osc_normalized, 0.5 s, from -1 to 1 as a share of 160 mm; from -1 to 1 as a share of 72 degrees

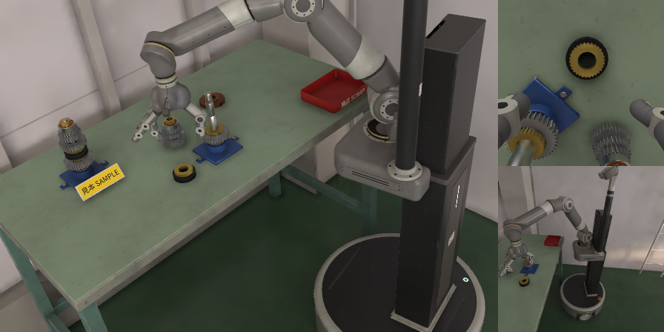R 558 361 149, 1 -3 -100, 84 54 -1, 100, tips 0 -63 176, 30 125 157, 0 60 178, -30 124 158. Base. Camera -527 1307 1094, 52 -59 -61, -80 -59 -11

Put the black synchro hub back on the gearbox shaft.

[0.003, 0.087, -0.430, 0.008, 0.007, -0.001, -0.31, 0.000, 0.000, 0.000, 0.000, 0.000, 0.000, 0.000, 0.000, 0.000, 0.000, 0.000, 0.000, 0.000, 0.000, 0.000]
